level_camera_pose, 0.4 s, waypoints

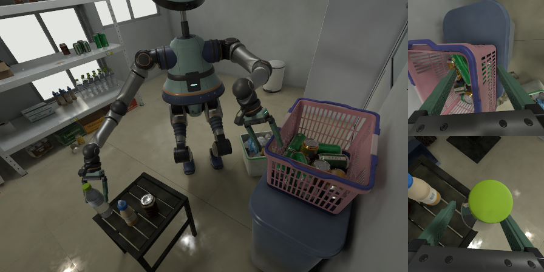R -567 742 500, -1 83 -56, -100 0 3, 80. L 194 487 523, 40 87 -28, -70 49 51, 80. Camera 1297, -6 63 77, 100 9 0
R358686375499583444400500503080 L549622381540587472430549551080

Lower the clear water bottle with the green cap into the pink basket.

L551627379540587471430549552080
